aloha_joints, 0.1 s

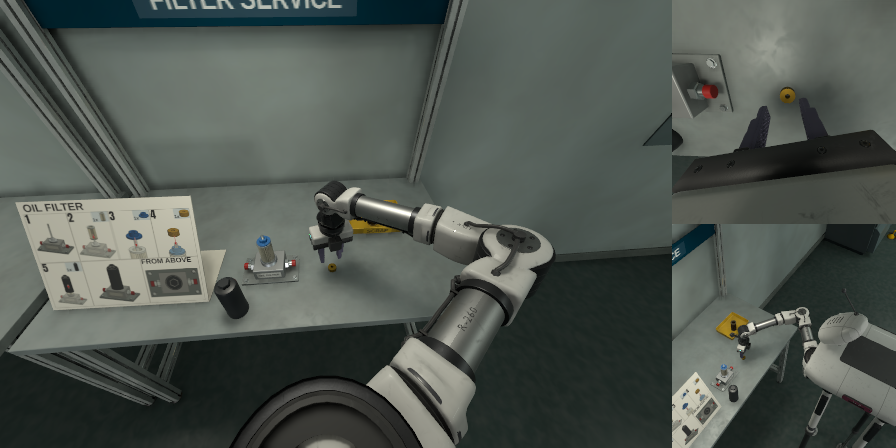R joints 58 92 -100 109 -91 78 36, 719 -32 67, 2 3 -100, 24 -97 -2, 42. Torso joints 664. Base. Head -5 44. Camera 252 -7 659, 71 -6 -70, -9 -100 0
[1.017, 1.612, -1.740, 1.894, -1.587, 1.361, 0.633, 0.38, 0.664, 0.000, 0.000, 0.000, -0.088, 0.775]

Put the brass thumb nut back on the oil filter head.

[0.993, 1.600, -1.780, 1.866, -1.604, 1.368, 0.658, 0.38, 0.664, 0.000, 0.000, 0.000, -0.086, 0.774]
